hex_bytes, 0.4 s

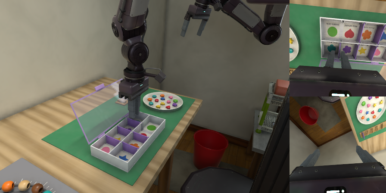R 227 103 949, -18 96 19, -79 -2 -61, 110. L -25 326 566, 0 100 1, -48 1 -88, 18. Camera 1169, 1 42 91, 100 -3 0

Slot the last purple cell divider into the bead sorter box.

7FB7FA80380080080000075C398759800800800D5B
